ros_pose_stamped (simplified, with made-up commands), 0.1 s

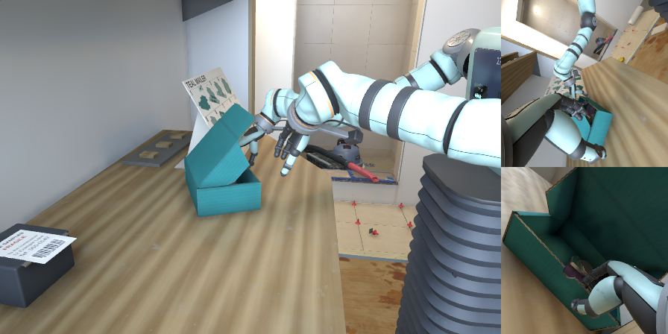R 651 -65 52, 7 2 -100, 92 38 7, 13, tips 13 25 105, 17 53 105, 4 49 106. L 537 199 167, 35 -9 -93, -11 98 -14, 56, tips 13 -5 105, 18 -73 105, 3 -74 105. Base. Camera 525 897 416, 10 -93 -35, -99 -11 0
right_pose: {position: {x: 0.6507, y: -0.0651, z: 0.0522}, orientation: {x: 0.555, y: 0.831, z: 0.029, w: 0.021}}
right_gripper: {position: 0.0131}
right_thumb: {thumb_x: 0.0127, thumb_y: 0.0254, thumb_z: 0.1046}
right_index: {index_x: 0.0173, index_y: 0.0530, index_z: 0.1052}
right_middle: {middle_x: 0.0037, middle_y: 0.0493, middle_z: 0.1057}
left_pose: {position: {x: 0.5365, y: 0.1993, z: 0.1673}, orientation: {x: -0.067, y: 0.980, z: -0.059, w: 0.176}}
left_gripper: {position: 0.0559}
left_thumb: {thumb_x: 0.0127, thumb_y: -0.0050, thumb_z: 0.1046}
left_index: {index_x: 0.0176, index_y: -0.0731, index_z: 0.1054}
left_middle: {middle_x: 0.0031, middle_y: -0.0739, middle_z: 0.1051}
base: {forward: 0.0000, left: 0.0000, turn_left: 0.000}

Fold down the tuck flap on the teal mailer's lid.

right_pose: {position: {x: 0.6508, y: -0.0650, z: 0.0525}, orientation: {x: 0.555, y: 0.831, z: 0.029, w: 0.021}}
right_gripper: {position: 0.0036}
right_thumb: {thumb_x: 0.0127, thumb_y: 0.0304, thumb_z: 0.1046}
right_index: {index_x: 0.0173, index_y: 0.0480, index_z: 0.1052}
right_middle: {middle_x: 0.0037, middle_y: 0.0432, middle_z: 0.1057}
left_pose: {position: {x: 0.5367, y: 0.1994, z: 0.1672}, orientation: {x: -0.067, y: 0.980, z: -0.060, w: 0.176}}
left_thumb: {thumb_x: 0.0128, thumb_y: -0.0052, thumb_z: 0.1045}
left_index: {index_x: 0.0176, index_y: -0.0732, index_z: 0.1054}
left_middle: {middle_x: 0.0031, middle_y: -0.0741, middle_z: 0.1051}
base: {forward: 0.0001, left: 0.0001, turn_left: 0.000}
